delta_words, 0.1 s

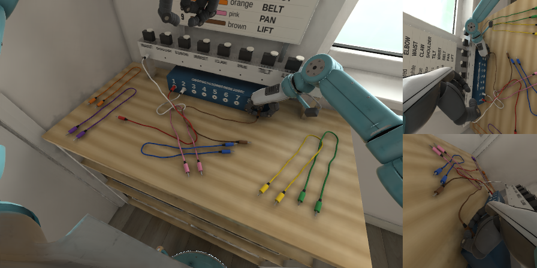R 194 428 413, 5 98 17, -96 0 27, 1, tips 19 34 106, 19 56 107, 6 45 62. L -37 124 341, -46 87 17, -75 -28 -60, 10, tips 18 -29 107, 18 -65 108, 6 -43 74. Base. Camera 450, 0 79 61, 100 0 0

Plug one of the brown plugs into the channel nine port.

R away 1 tipaway 0 close 1t500513493i502487492m500500500 L right 0 open 1i500500500m500500500 B500500500
